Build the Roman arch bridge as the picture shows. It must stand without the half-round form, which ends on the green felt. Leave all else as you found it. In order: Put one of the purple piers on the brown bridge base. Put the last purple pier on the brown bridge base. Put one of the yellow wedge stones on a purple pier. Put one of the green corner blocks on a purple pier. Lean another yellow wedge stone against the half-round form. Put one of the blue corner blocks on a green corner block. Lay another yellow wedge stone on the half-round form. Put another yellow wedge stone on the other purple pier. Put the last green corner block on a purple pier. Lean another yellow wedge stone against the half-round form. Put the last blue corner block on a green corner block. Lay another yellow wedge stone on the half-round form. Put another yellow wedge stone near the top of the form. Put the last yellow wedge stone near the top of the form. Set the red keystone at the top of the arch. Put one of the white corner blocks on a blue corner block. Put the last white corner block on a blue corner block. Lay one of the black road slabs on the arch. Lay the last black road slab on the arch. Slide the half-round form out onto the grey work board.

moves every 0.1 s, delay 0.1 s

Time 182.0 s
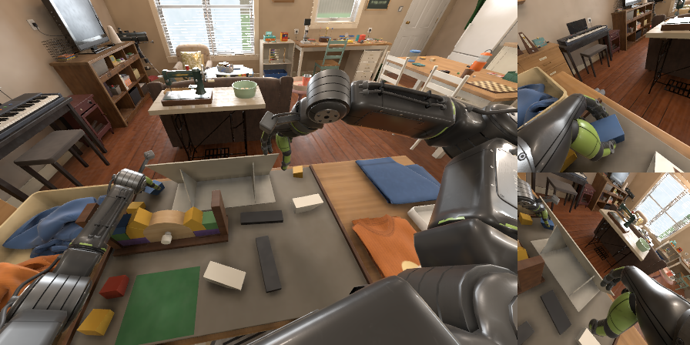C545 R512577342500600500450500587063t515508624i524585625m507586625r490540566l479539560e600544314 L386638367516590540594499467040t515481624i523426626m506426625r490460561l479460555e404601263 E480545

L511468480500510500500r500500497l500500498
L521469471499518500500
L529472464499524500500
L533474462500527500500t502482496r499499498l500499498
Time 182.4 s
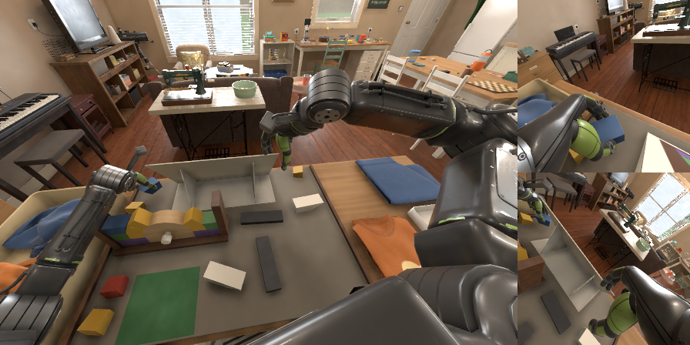C545 R512576342500600500450500587063t515508624i524585625m507586625r490540566l479539560e600544314 L393625358522591536586499449040t515481624i523426626m506426625r491460558l479460553e396600255 E480545

L535475462500528500500e476491471
L536475463499528499500
L537475464499528499500r500498499l500499499
L538474466500528500500
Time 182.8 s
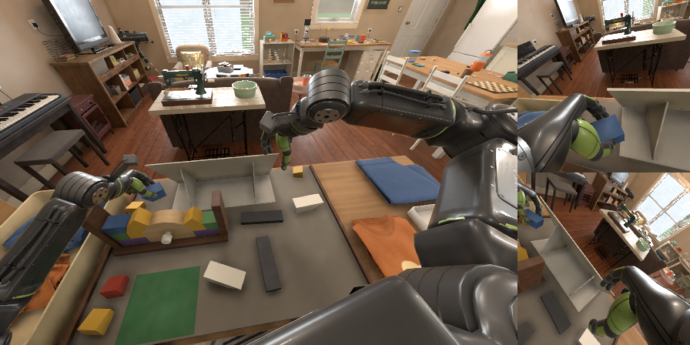C545 R512576343500600500450500587063t515508624i524585625m507586625r490540566l479539560e600544314 L409613342534591524559500419040t515481624i523426626m506426625r490459556l478459551e387598242 E480545

L540475468500528500500
L544476472500526499500
L549480478500523499500
L553488485500515500500
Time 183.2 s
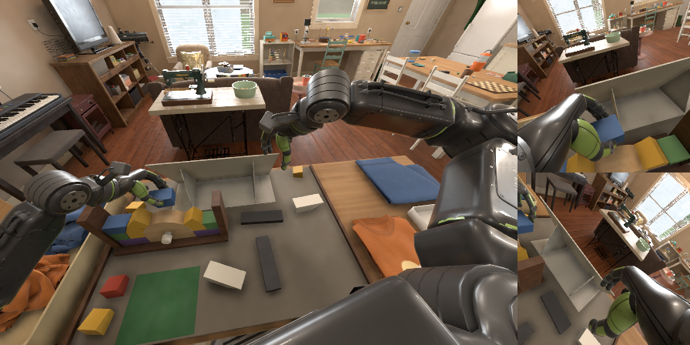C545 R512576343500600500450500587063t515508624i524585625m507586625r490540566l479539560e600544315 L427602329541591510523500403040t515481624i523426626m506426625r490458556l478458551e382594238 E480545

L554497490
L547506491
L536510491500500499500
L523512492
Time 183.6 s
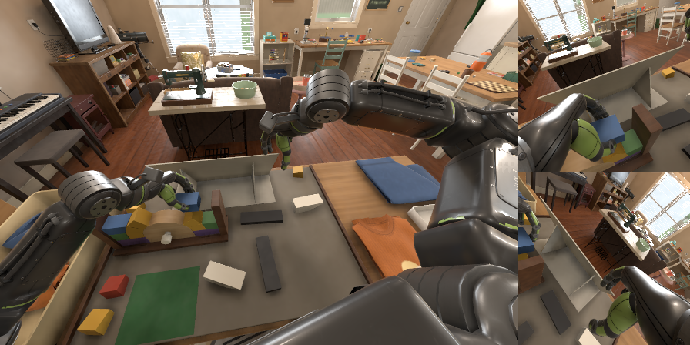C545 R512577343500600500450500587063t515508624i524585625m507586625r490540566l479539560e599544314 L448602324541591506515500401040t515481624i523426626m506426625r490458556l478458551e387597246 E480545

L512511495
L504507497
hold
hold
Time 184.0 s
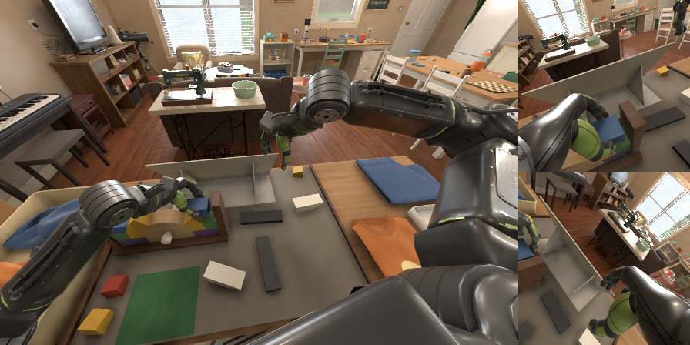C545 R512577343500600500450500587063t515508624i524585625m507586625r490540566l479539560e600544314 L453606323542591506515500401040t515481624i523426626m506426625r490458556l478458551e390600247 E480545

L501505499
L503509499501500499500
L505513500
L505515500501499499500
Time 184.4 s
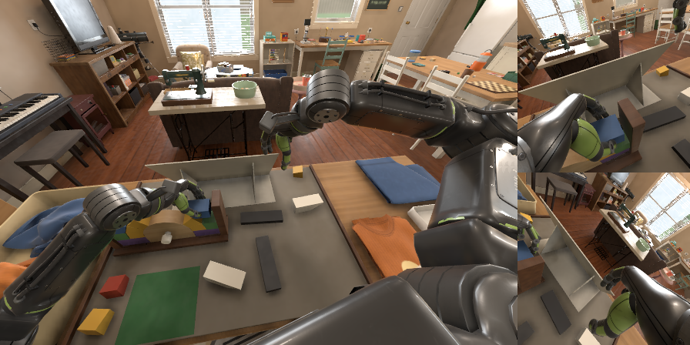C545 R512577343500600500450500587063t515508624i524585625m507586625r490540566l479539560e599544314 L454609323542590507515501401040t515481624i523426626m506426625r490458556l478458551e391602245 E480545

L505514500500499498500
L504512499
L503510499
L502509499501499500500
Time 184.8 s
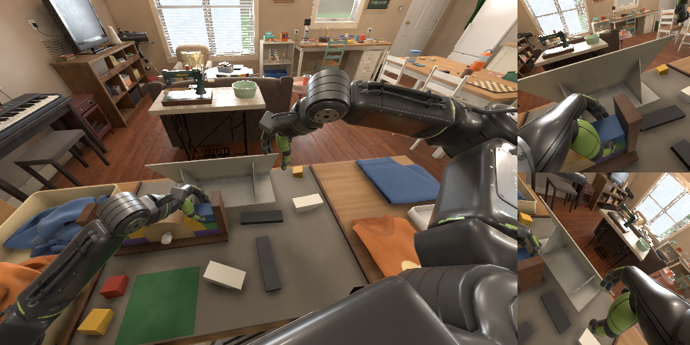C545 R512577343500600500450500587063t515508624i524585625m507586625r490540566l479539560e599544314 L456614324544590507516500401040t515481624i523426626m506426625r490458556l478458551e393604244 E480545

L501506499
L500504499
hold
hold
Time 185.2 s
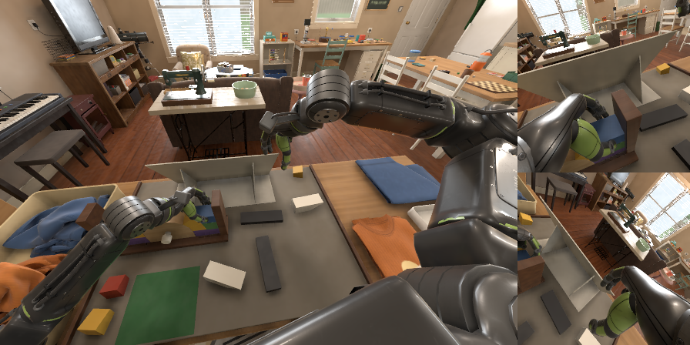C545 R512577343500600500450500587063t515508624i524585625m507586625r490540566l479539560e599544314 L457616324544590508516501401040t516481624i523426626m506426625r490458556l478458551e393606243 E480545

L500501499
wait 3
Lt500491499i500505499m500504499
Lt500501500i500501500m500501500
Lt500502500i500498500m500498500
Lt500504500i500496500m500496500
Lt500509500i500489500m500489500r500501502l500501501
Lt500509500r500502506l501502505
L500501499t500506500m500494500r500500505l500501504
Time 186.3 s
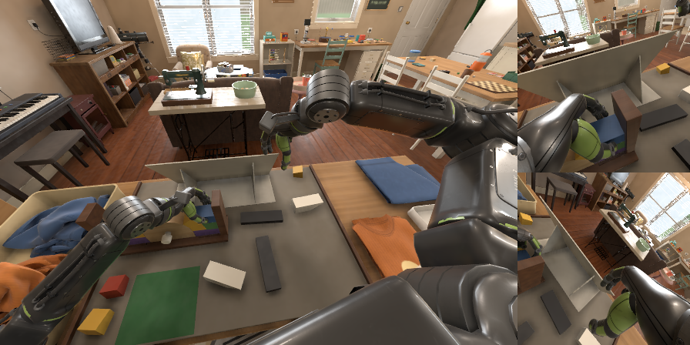C545 R512577343500600500450500587063t515508624i524585625m507586625r490540566l479539560e599544314 L457616324544590508516501401056t515489625i524418626m506418626r490459557l478459551e393606243 E480545

Lt500502500r500501503l501502504
L500496499r500500502l500501504
L500488499r500500502l501501504
L493482501500504502500r500500502
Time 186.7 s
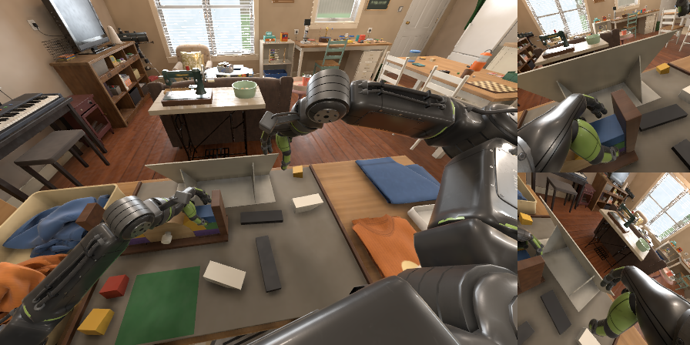C545 R512577343500600500450500587063t515508624i524585625m507586625r490540566l479539560e599544314 L457615324544590508516501401063t515492625i524414626m506415625r490460562l479461557e393606243 E480545

L483480503500510505500r500500502
L471482505499515509500r500500502
L463485507500520512500r500500502
L459488507501523513500
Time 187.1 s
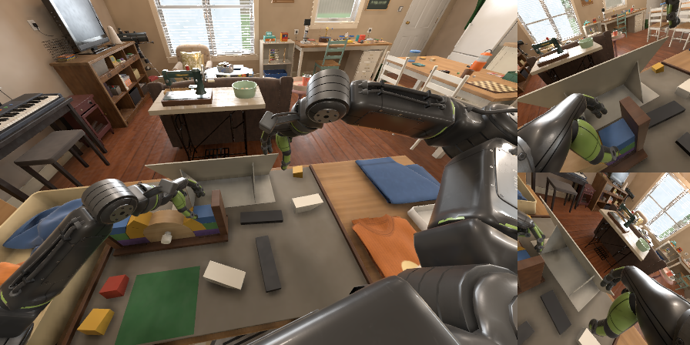C545 R512577343500600500450500587063t515508624i524585625m507586625r490540566l479539560e599544314 L450607325537593502503501400063t515492625i524414626m506414625r490459565l479461559e389598246 E480545

L457490506502524514500
L457492505504524514500
L458493503505524513500
L457496502506524512500
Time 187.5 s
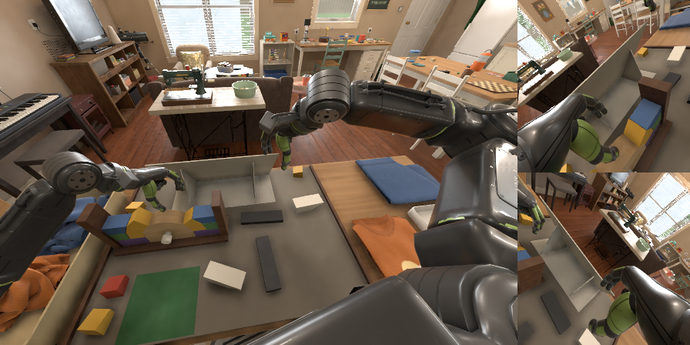C545 R512577343500600500450500587063t515508624i524585625m507586625r490540566l479539560e600544314 L431602327517598495467501405063t515492625i524414626m506414625r490459566l479461559e382587246 E480545

L456501501507524512500
L458508502508524512500
L459514504509524511500
L462519507510524510500
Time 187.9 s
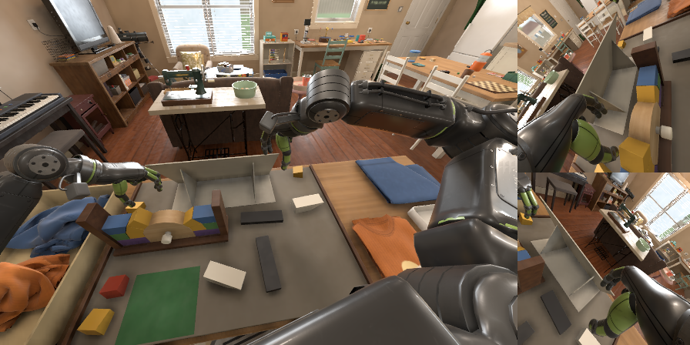C545 R512576343500600500450500587063t515508624i524585625m507586625r490540566l479539560e600544314 L412602329499600502436501423063t515492625i524414626m506414625r490459566l479461559e379583244 E480545

L464522511511524509500
L465524514511524508500
L466526515512524507500
L469527515513524506500
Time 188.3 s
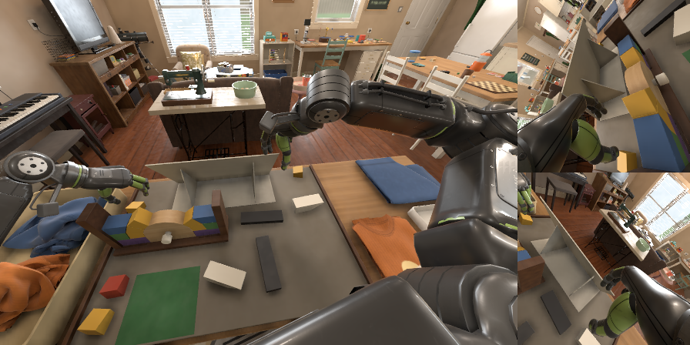C545 R512576343500600500450500587063t515508624i524585625m507586625r490540566l479539560e600544314 L393613335490597523411501455063t515492625i524414626m506414625r490459566l479461559e381585246 E480545

L471529514513524506500
L475528512512521505500
L481526509510518503500
L488522505508514502500
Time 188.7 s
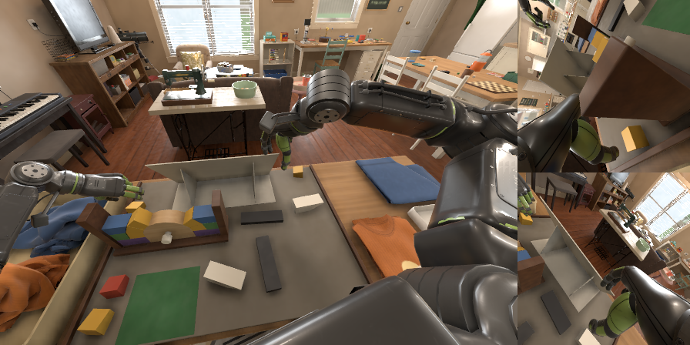C545 R512576343500600500450500587063t515508624i524585625m507586625r490540566l479539560e600544314 L382623341494591541401500484063t515492625i524414626m506414625r490459566l479461559e384586251 E480545

L494517501505509501500
L498510500503505501500
L500504499
hold
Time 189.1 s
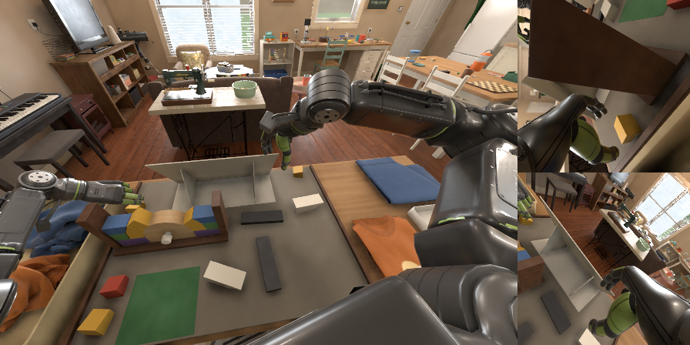C545 R512576342500600500450500587063t515508624i524585625m507586625r490540566l479539560e600544314 L379630343499587550400500499063t515492625i524414626m506414625r490459566l479461559e388585257 E480545

L500501499500500500500
hold
hold
L498506498501501499500
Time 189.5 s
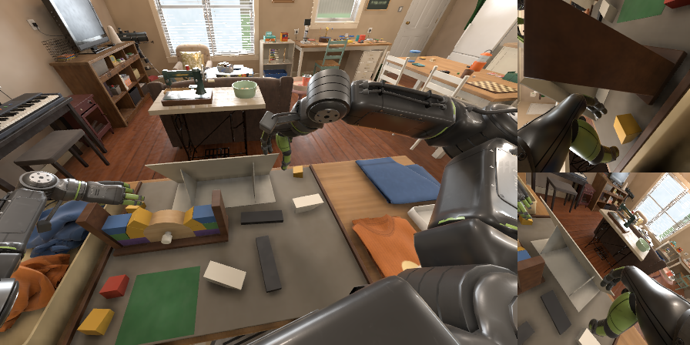C545 R512576343500600500450500587063t515508624i524585625m507586625r490540566l479539560e600544314 L379631343500587550400500499063t515492625i524414626m506414625r490459566l479461559e388586257 E480545

L496513496501501498500
L497519497
L499522498t500495500i500503500m500505500
L501518499
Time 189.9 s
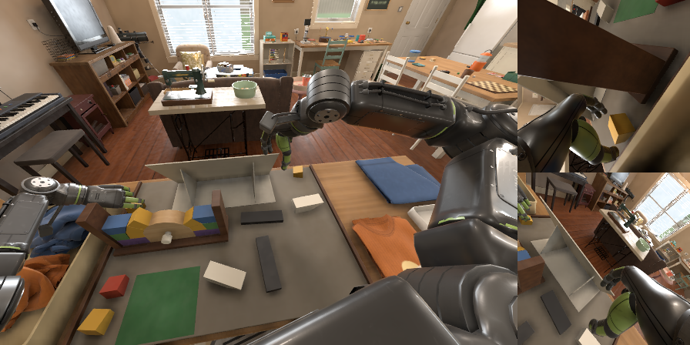C545 R512576343500600500450500587063t515508624i524585625m507586625r490540566l479539560e600544314 L378635342502586551400502500063t515492625i524414626m506414625r490459566l479461559e389586258 E480545

L500512499m500505500
Lt500496500i500503500m500505500
Lt500496500i500503500m500505500
Lt500496500i500504500m500505500
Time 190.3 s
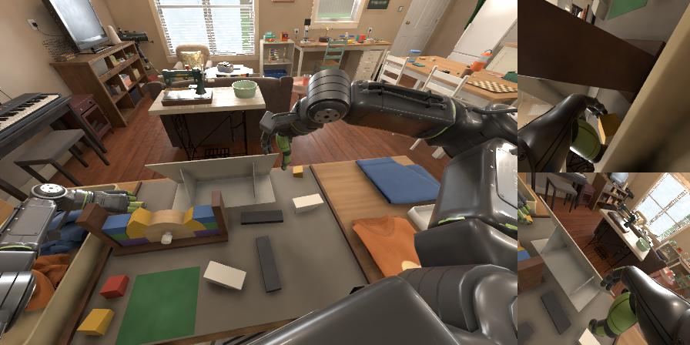C545 R512577342500600500450500587063t515508624i524585625m507586625r490540566l479539560e600544314 L378641342502586550400502500053t515487625i523418626m506421626r490459566l479461559e391587260 E480545

Lt500496500i500505500m500506500
Lt499496500i500506500m500506500
Lt499501500i500506500m500501500
Li500507499
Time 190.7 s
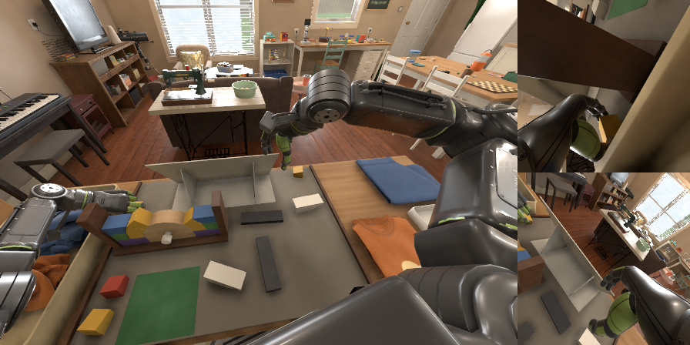C545 R512576343500600500450500587063t515508624i524585625m507586625r490540566l479539560e600544314 L378641342502586551400502500043t515483625i523425626m506426626r490459566l479461559e391587260 E480545

Li500504499
Lt501491499m500505499
Lt502483497i500504499m500508498r500500497l500499498
L501501500t502479496i499507498m500509497l501500497
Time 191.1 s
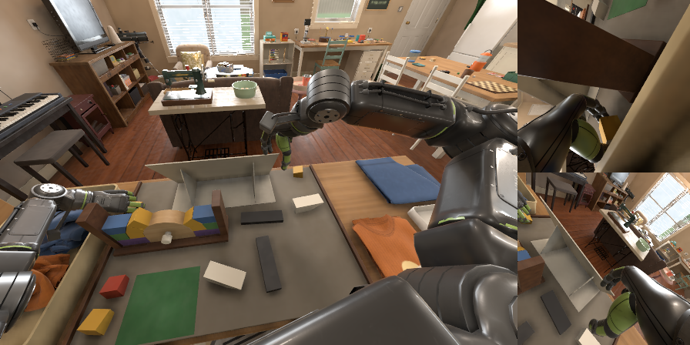C545 R512576343500600500450500587063t515508624i524585625m507586625r490540566l479539560e600544314 L378641342502586550400502500042t515485625i524428625m506427626r490459566l479461559e391587260 E480545

L502500500i499509498r500500497l501500497
Lm499510497r500500497l501500497
Lr500500497
Lr500500497l500500498
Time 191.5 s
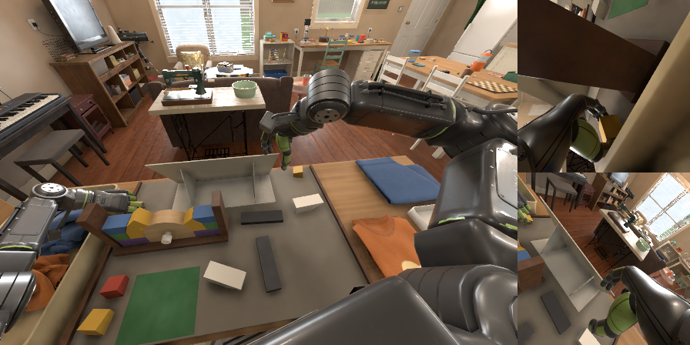C545 R512576343500600500450500587063t515508624i524585625m507586625r490540566l479539560e600544314 L378641342502586551400502500040t515482624i524427625m506428625r490460562l479461556e391587260 E480545

Lr500500497l500500498
L500496499
L500488499
L501476498499496500500r499499498l500499499
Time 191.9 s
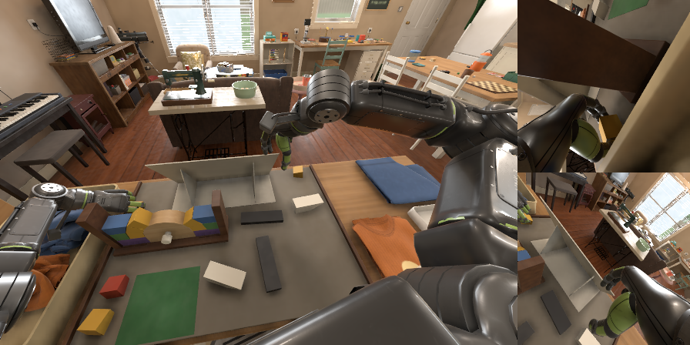C545 R512576342500600500450500587063t515508624i524585625m507586625r490540566l479539560e600544314 L378640342502586550400502500040t516482624i524427625m506428625r491460558l479461553e391587260 E480545

L504465496496489500500e482496477
L508459492493482499500
L513457489491477498500t500482497r500499499l500499499
L517457487490474497500
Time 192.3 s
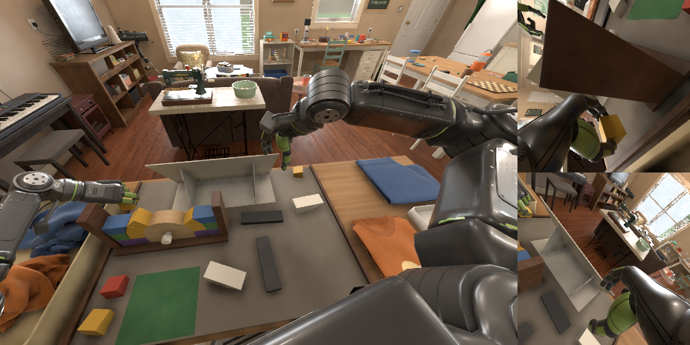C545 R512577342500600500450500587063t515508624i524585625m507586625r490540566l479539560e600544314 L380626341494589545401501485040t516482624i524427625m506428625r490459557l479460552e384586250 E480545

L522459486490473495500
L527462486491473494500r500498499l500499500
L531466486492474494500
L535472485492474493500
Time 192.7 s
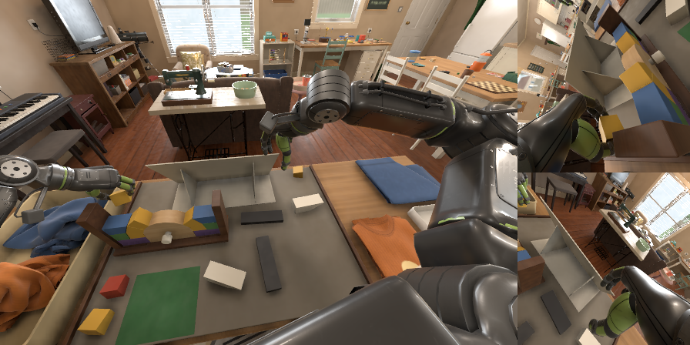C545 R512577343500600500450500587063t515508624i524585625m507586625r490540566l479539560e600544314 L388608335485595526415501447040t515483624i524428625m506428625r490458556l478459551e378583241 E480545

L539478485492473492500
L542483486492473491500
L544487487493474490500
L545493487495474490500
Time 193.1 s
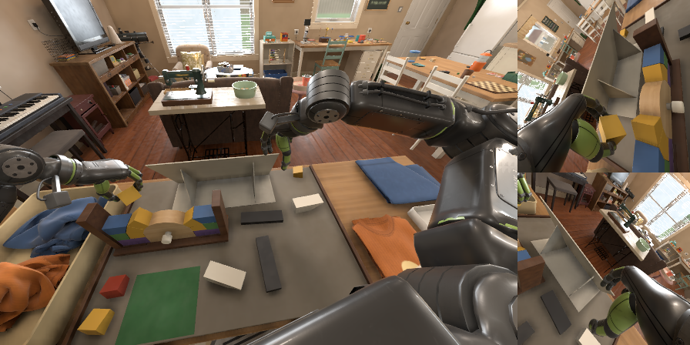C545 R512577343500600500450500587063t515508624i524585625m507586625r490540566l479539560e600544314 L405598328489599509442501418040t515483624i524428625m506428625r490457556l478458551e377581239 E480545

L546499487496474489500
L545506489496474489500
L542514491497474489500
L536520493498476490500e511514511
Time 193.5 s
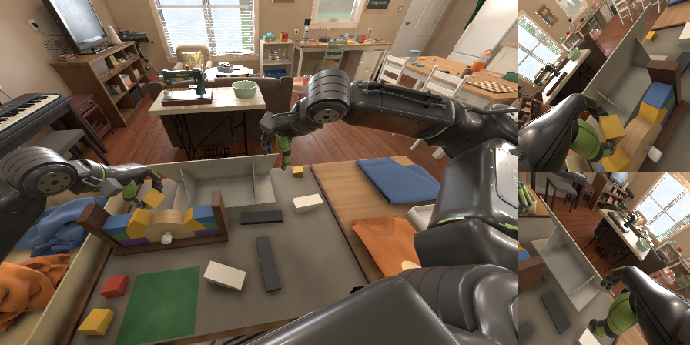C545 R512577343500600500450500587063t515508624i524585625m507586625r490540566l479539560e600544314 L425597323502600500478501402040t515483624i524428625m506428625r490457556l478458551e379584243 E480545

L527523495499480491500
L517520497500485493500
L509516498500490495500
L504510499500494497500
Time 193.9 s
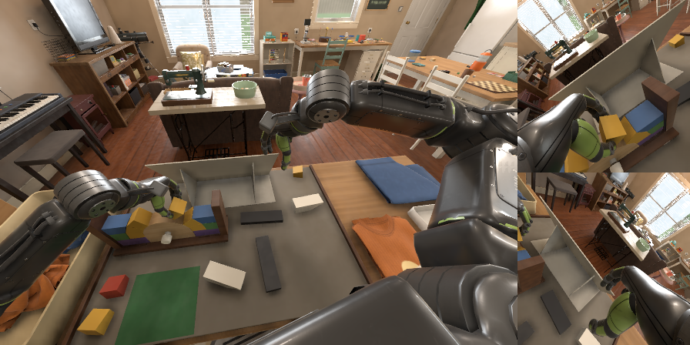C545 R512577343500600500450500587063t515508624i524585625m507586625r490540566l479539560e599544314 L437606321515599501509500400040t515483624i524428625m506428625r490457556l478458551e384591246 E480545

L502505499
hold
hold
hold
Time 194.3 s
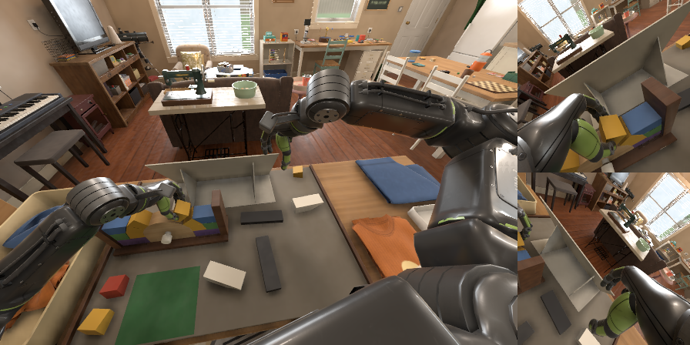C545 R512577343500600500450500587063t515508624i524585625m507586625r490540566l479539560e600544314 L439608321517598502514500401040t515483624i524428625m506428625r490457556l478458551e385593245 E480545

hold
hold
L498501499t502481497m500510497
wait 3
L501505499
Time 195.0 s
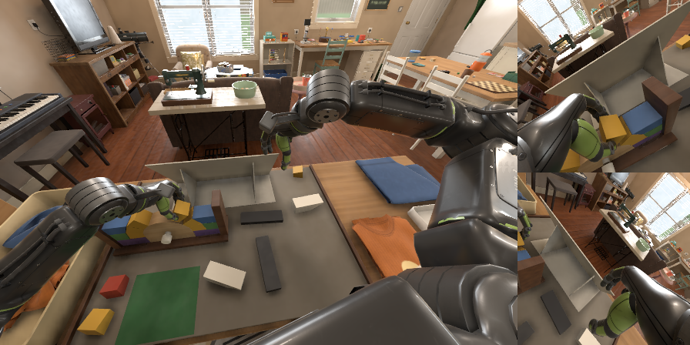C545 R512577343500600500450500587063t515508624i524585625m507586625r490540566l479539560e600544314 L438609321517598502514500401040t515483625i524428625m506428625r490457556l478458551e385593245 E480545

L503508499500499501500
L504509500
L503508500
L502506499
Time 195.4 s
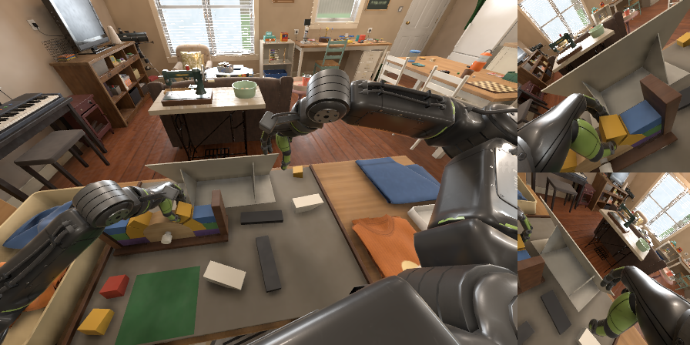C545 R512577343500600500450500587063t515508624i524585625m507586625r490540566l479539560e600544314 L439611322516599502515500401040t515483625i524428625m506428625r490457556l478458551e385594245 E480545

L501504499
hold
hold
L500502499t501486498i499506500m500508498
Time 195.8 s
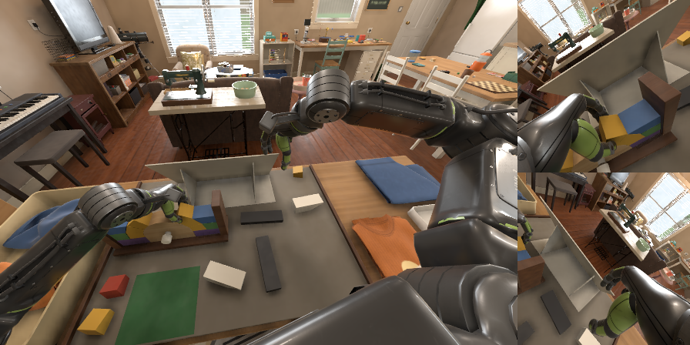C545 R512577343500600500450500587063t515508624i524585625m507586625r490540566l479539560e600544314 L439613322516599502515500401041t515483625i524427626m506428626r490457556l478458551e386595245 E480545

Lt500495500i500502500m500503500
Lt500501500i500499500m500499500
Lt500503500i500497500m500497500
Lt500504500i500495500m500495500
Lt500510500i500489500m500487500r500502504l501502502
Lt500507500m500490500l500501503
Lt500503500r500502507l501502505
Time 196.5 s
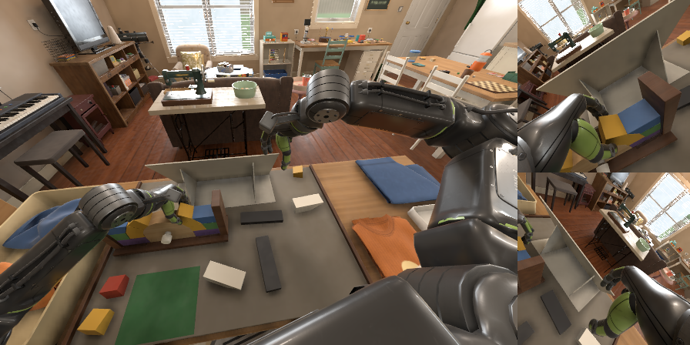C545 R512577343500600500450500587063t515508624i524585625m507586625r490540566l479539560e600544314 L439613322516599502515500401053t515489625i524421626m506421626r490457557l478459552e386595245 E480545

Lr500500504l500500504
Lr500500504l500500502
R499501500 L500499499l500500502
R497501507 L500493499r500500502
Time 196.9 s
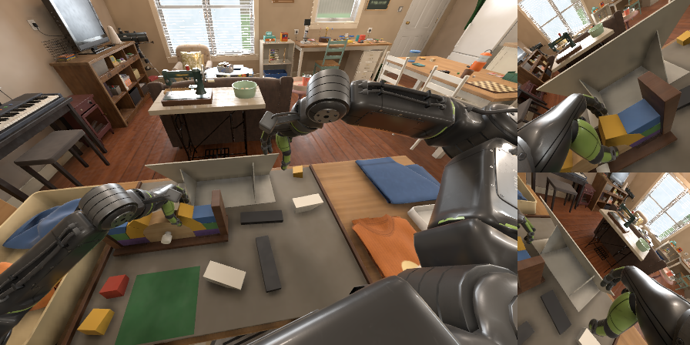C545 R512577343500600500450500587063t515508624i524585625m507586625r490540566l479539560e600544314 L439613322516599502515500401062t515492625i524415625m506415626r490459563l478460557e386595245 E480545

R494501517 L500485499l500500502
R489502532 L498472499500500501500r500501501
R485503544 L495461497499500502500r500501501l501500501
R484506552499502502500e477499515 L485458491499499504500
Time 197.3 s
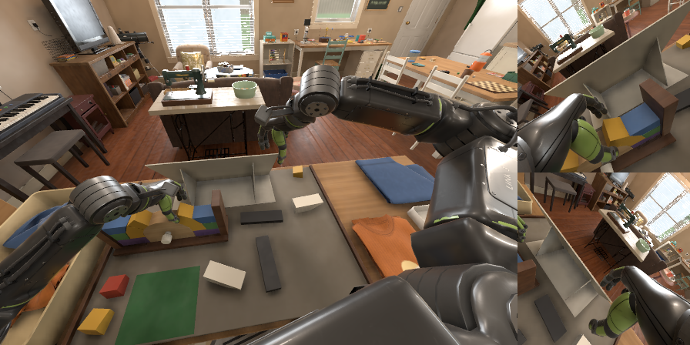C545 R509577351500600499450500587063t515508624i524585625m507586625r490540566l479539560e596544317 L439606322516599502515500401062t515492625i524415625m506415626r490459565l478460559e385592248 E480545

R485510555498505505500 L475460483499499506500l501501501
R489514555497508508500 L469463479499499507500
R494520554497510510500 L468467479499499507500e484470489
R500528552497511512500 L472473482499499506500e483467486
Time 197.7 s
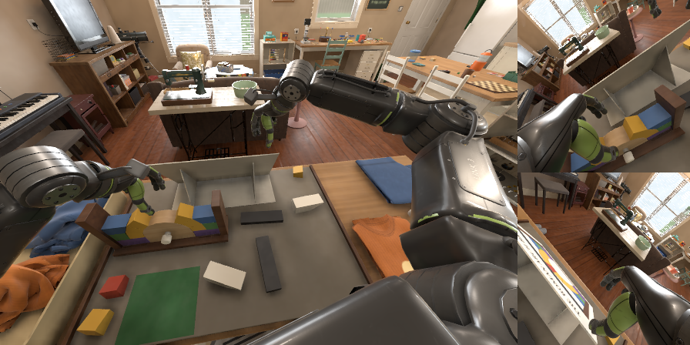C545 R502580374493600495455501590063t515508624i524585625m507586625r490540566l479539560e586546323 L430588315508600501516500401062t515492625i524415625m506415626r490460566l479461560e381581248 E480545

R506535548497512512500 L477479485499499505500e486472486
R515541541497512512500 L484486490499499503500e492483491
R523543534498512513500 L491491494
R533546524498512513500 L496496496499500501500
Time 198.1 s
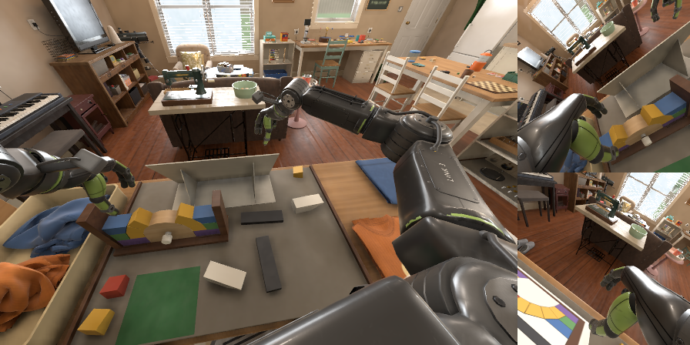C545 R504595395475597492471501596063t515508624i524585625m507586625r490540566l479539560e582555326 L420578309501600500518500402062t515492625i524415625m506415626r490460566l479461560e375571242 E480545

R540546514498512513500
R546542505499512513500
R549538497499512512500
R551534490500512512500e535509474
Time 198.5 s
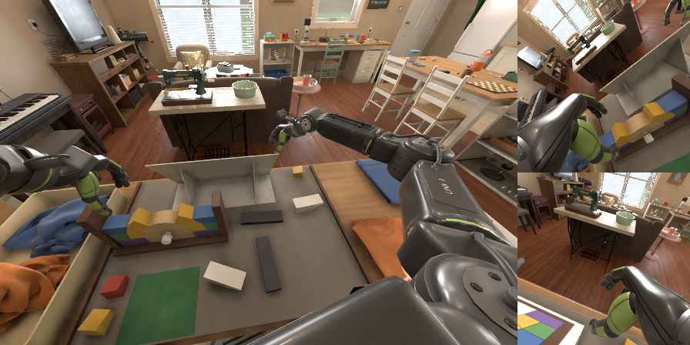C545 R522616403454589495490500600063t515508624i524585625m507586625r490540566l479539560e594568318 L418577308500600499518499402062t515492625i524415625m506415626r490460566l479461560e374570241 E480545

R550531486500511512500e533506473
R544525486500510511500e528504474
R535519488500508509500e520503480
R524513490501505506500e514500486
